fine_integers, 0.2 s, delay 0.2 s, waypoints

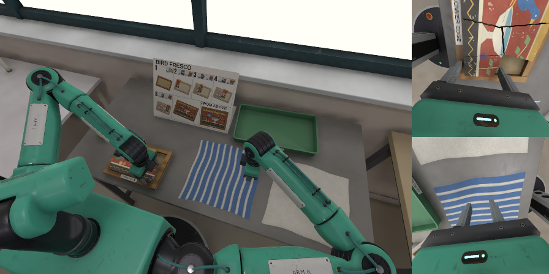R 431 -338 106, 0 -1 -100, -100 -2 0, 41. L 334 71 43, 1 0 -100, 99 -11 1, 86. Base. Camera 95 -302 838, 51 21 -84, 31 -95 -4
43108,-33797,10617,22393,-21958,55,4125,33391,7105,4263,23378,20925,65,8557,0,0,0

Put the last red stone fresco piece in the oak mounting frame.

43101,-33707,10653,22415,-21915,116,4158,35510,12218,7619,21332,23042,85,8257,4,8,-1
